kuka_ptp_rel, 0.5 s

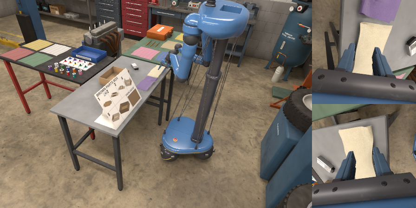R joints 7 -21 129 3 -81 -96, 396 -242 79, 45 0 -89, -89 1 -45, 40. L joints -54 3 105 -21 -92 -37, 396 -85 75, 45 0 -90, 89 4 44, 40. Torso joints 755. Base. Camera -237 1626 1093, 28 -73 -62, -91 -40 6

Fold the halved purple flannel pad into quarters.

R: PTP_REL {A1 5.93, A2 5.55, A3 3.21, A4 1.88, A5 -11.19, A6 -0.91}
R: GRIP(64.0)
L: PTP_REL {A1 6.98, A2 -0.59, A3 3.40, A4 4.98, A5 -4.78, A6 11.82}
L: GRIP(45.0)
